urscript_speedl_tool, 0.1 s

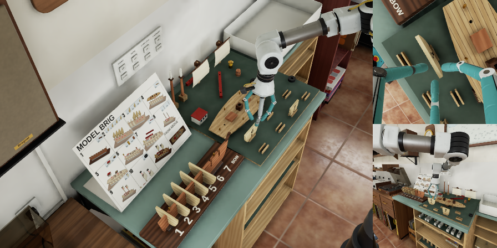R 200 1202 1021, -8 99 -10, 14 11 98, 29, tips 0 -21 199, 18 10 200, -18 10 200. Base. Camera 2112, -4 76 64, 100 6 0

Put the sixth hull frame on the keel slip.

speedl(in_tool([-0.002, 0.004, 0.048, 0.00, 0.00, 0.00]), a=5)
rq_move(213)
set_thumb([0.000, 0.000, 0.000])
set_index([0.000, 0.000, 0.000])
set_middle([0.000, 0.000, 0.000])
set_base([0.000, 0.000, 0.00])
